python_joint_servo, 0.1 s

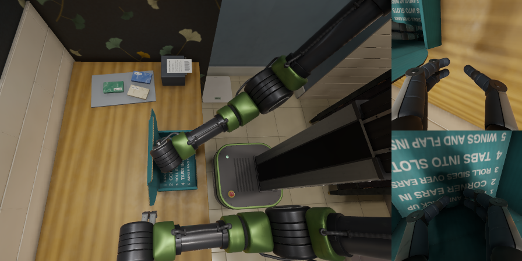R joints -27 26 54 -26 -91 -59, 561 1 884, 7 21 -98, 0 98 21, 25, tips 0 -22 145, 12 21 147, -12 21 147. L joints 1 23 74 -19 -95 -93, 606 215 974, 1 -35 -94, 1 94 -35, 26, tips 0 22 146, 12 -21 147, -12 -21 146. Torso joints 792. Base. Camera 505 143 1675, -8 -33 -94, -100 6 7
right.servo_j([-0.480, 0.449, 0.944, -0.455, -1.582, -1.022])
right.gripper.move(0.025)
right.move_thumb(0.000, -0.022, 0.145)
right.move_index(0.012, 0.021, 0.147)
right.move_middle(-0.012, 0.021, 0.147)
left.servo_j([0.011, 0.400, 1.290, -0.338, -1.666, -1.621])
left.gripper.move(0.026)
left.move_thumb(0.000, 0.022, 0.146)
left.move_index(0.012, -0.021, 0.147)
left.move_middle(-0.012, -0.021, 0.146)
torso.move(0.792)
base.move(0.000, 0.000, 0.000)

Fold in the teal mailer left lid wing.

right.servo_j([-0.470, 0.453, 0.886, -0.438, -1.516, -1.011])
right.gripper.move(0.049)
right.move_thumb(0.000, -0.046, 0.149)
left.servo_j([-0.009, 0.513, 1.106, -0.282, -1.625, -1.581])
left.gripper.move(0.029)
left.move_thumb(0.000, 0.024, 0.146)
left.move_index(0.012, -0.024, 0.147)
left.move_middle(-0.012, -0.024, 0.146)
torso.move(0.791)
